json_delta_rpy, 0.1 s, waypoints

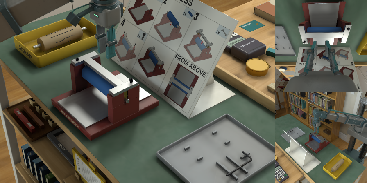R 646 -243 201, 0 0 -100, -2 100 0, 24. Base. Camera 70 -1090 832, 50 62 -60, 78 -62 0

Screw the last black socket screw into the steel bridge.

{"arm": {"position": {"x": 5.6, "y": -18.6, "z": -1.0}, "rotation": {"roll": 0.0, "pitch": 0.0, "yaw": 29.0}}, "base": {"forward": -0.6, "left": 0.0, "turn_left": 0.0}}
